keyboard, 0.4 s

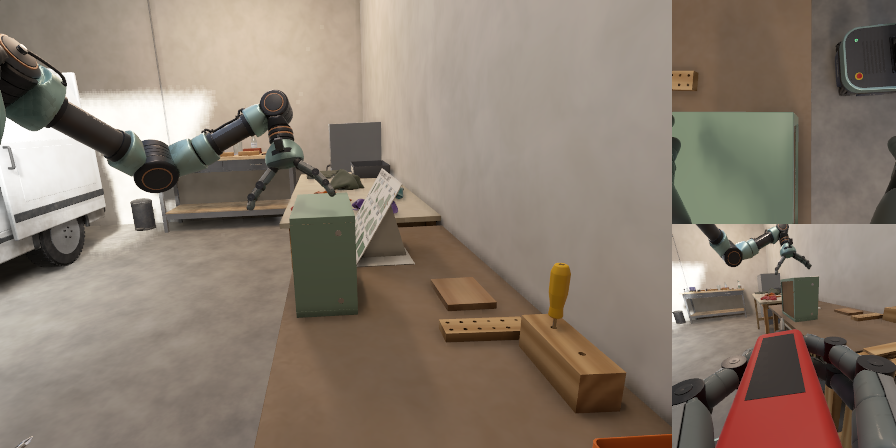R -341 292 190, 24 0 97, 97 0 -24, 36, tips 0 -28 144, 12 23 146, -12 26 146. L -110 175 884, 13 90 -41, -99 15 0, 126, tips 0 95 131, 12 -95 133, -12 -95 134. Base. Camera 458, -1 25 97, 100 4 0

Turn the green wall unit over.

R> x15 L> d44 r8 w84 i14 q3 j3
